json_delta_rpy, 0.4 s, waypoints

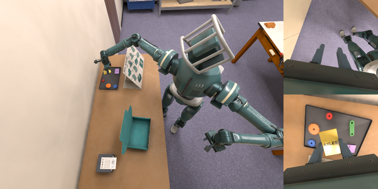R 274 -723 143, 12 -7 -99, -48 -88 1, 44. L 302 309 256, 0 0 -100, -50 -87 0, 36. Base. Camera 638 70 1135, -34 -32 -88, -64 76 -3

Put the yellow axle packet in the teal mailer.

{"right": {"position": {"x": 20.4, "y": 97.9, "z": 66.5}, "rotation": {"roll": 0.6, "pitch": 1.3, "yaw": 32.2}, "grip": 0.35}, "left": {"position": {"x": 0.4, "y": -0.2, "z": -0.1}}, "base": {"forward": 0.0, "left": 0.1, "turn_left": 0.0}}
